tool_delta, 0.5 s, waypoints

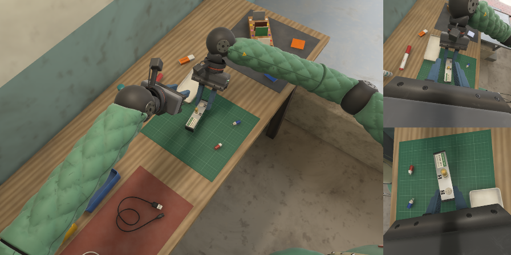R 1 822 558, -27 83 -50, -88 0 47, 29. L -64 671 501, 41 64 65, 84 0 -54, 31. Camera 869, -4 87 50, 100 5 0

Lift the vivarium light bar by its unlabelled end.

R541505438480500529471 L499499512500500500500
